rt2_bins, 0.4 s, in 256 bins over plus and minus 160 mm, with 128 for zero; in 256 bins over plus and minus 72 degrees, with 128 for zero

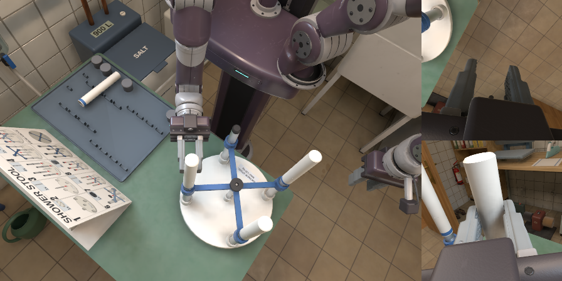R 432 126 345, 77 64 -1, 64 -77 0, 29. L 192 477 334, 0 0 -100, -38 92 0, 36. Base. Camera 617 243 968, -39 -18 -90, -60 79 10

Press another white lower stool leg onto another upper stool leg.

0 128 128 125 128 128 128 254 128 128 128 128 128 128 156 128 128 128
